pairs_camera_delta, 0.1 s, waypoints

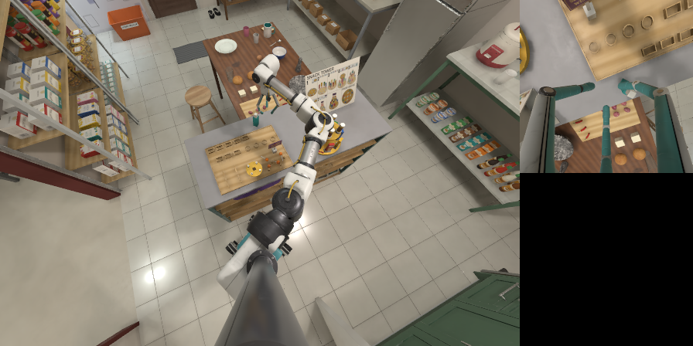R 45 -392 1082, 0 38 93, -87 -45 18, 53, tips 0 -33 199, 28 17 200, -29 16 199. Base. Head -50 68. Camera 1042, 0 -37 -93

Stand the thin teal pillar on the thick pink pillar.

position x=-57 y=-15 z=+26 rotation rx=+0.4 ry=-1.0 rz=-2.6 grip=+1 thumb thumb_x=+0 thumb_y=+0 thumb_z=+0 index index_x=+0 index_y=+0 index_z=+0 middle middle_x=+0 middle_y=+0 middle_z=+0 | base forward=+0 left=+0 turn_left=+0.0 | head pan=+0.1 tilt=+0.0
